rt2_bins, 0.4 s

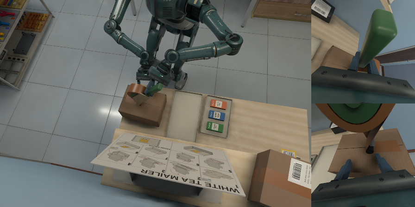R 567 166 129, 76 36 -55, 43 -90 0, 70. L 614 239 298, 86 -12 -49, 20 -80 56, 22. Base. Camera 923 539 1228, -28 -24 -93, -52 85 -7

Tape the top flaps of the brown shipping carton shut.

0 128 128 128 128 128 128 93 116 177 120 105 122 128 255 128 128 128
